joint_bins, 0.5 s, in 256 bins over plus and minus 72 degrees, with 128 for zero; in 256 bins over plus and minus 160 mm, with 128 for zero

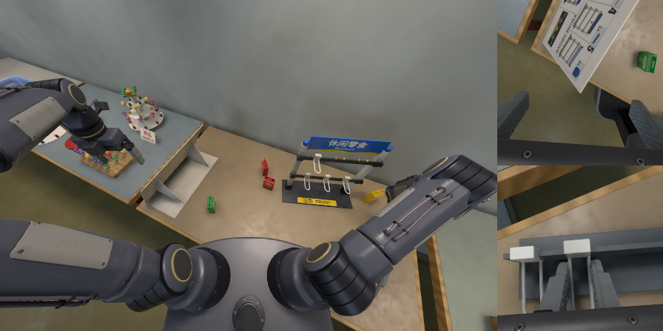R joints 49 51 -12 82 -59 40 128, 250 -672 51, -36 -38 -85, -72 69 0, 23. L joints 18 3 -2 93 -19 78 -17, 371 410 402, 0 0 -100, 0 -100 0, 110. Torso joints 566. Base. Head 0 54. Camera 45 -1 830, 58 0 -81, 0 -100 0

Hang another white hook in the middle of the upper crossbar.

124 99 142 156 122 125 97 40 128 128 128 128 128 128 128 255 128 128 128 128 128 128
